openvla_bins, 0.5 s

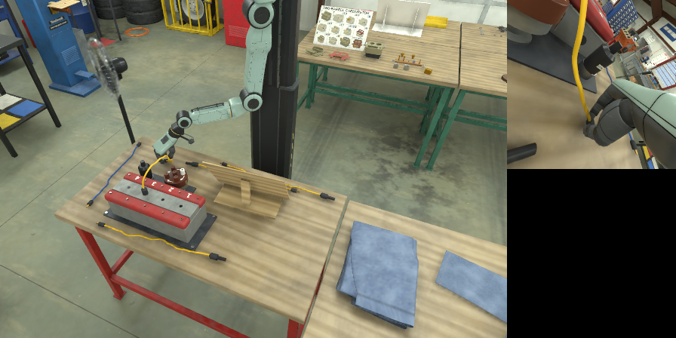R -457 -45 1793, -12 58 81, -83 39 -40, 2, tips 18 41 148, 21 71 150, 8 52 80, -13 49 72. Base. Camera 1186, -2 -74 -67

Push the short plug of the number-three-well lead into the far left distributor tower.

128 113 112 121 134 137 0 129 128 128 128 128 128 128 129 126 128 129 126 128 128 128
